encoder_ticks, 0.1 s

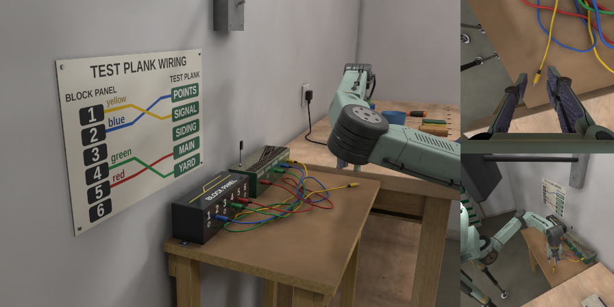R joints -29 105 73 110 -110 -100 26, 612 -206 939, 0 0 -100, 94 -35 0, 34. Torso joints 588. Base. Camera 409 970 1304, 43 -86 -28, -90 -44 0
1713,3239,2879,3295,798,906,2346,34,588,0,0,2048

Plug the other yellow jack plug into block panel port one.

1721,3238,2879,3300,798,906,2368,34,588,0,0,2048
